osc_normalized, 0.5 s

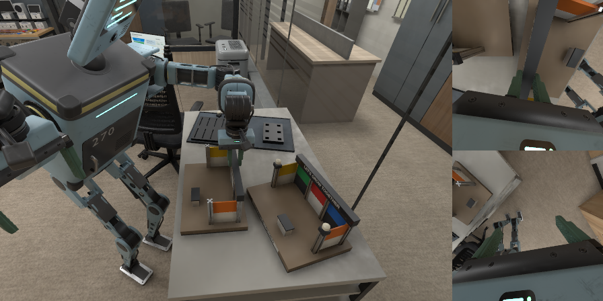R 378 -353 394, 0 1 -100, 0 -100 -1, 110. L 534 90 166, 0 -1 -100, -87 -50 1, 22. Base. Camera 751 -457 699, -32 70 -63, 91 42 1

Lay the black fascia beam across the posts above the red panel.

[0.000, 0.000, 0.000, 0.000, 0.000, 0.000, -1.00, 0.000, -0.001, -0.034, 0.000, 0.000, 0.000, 1.00, 0.000, 0.000, 0.000]
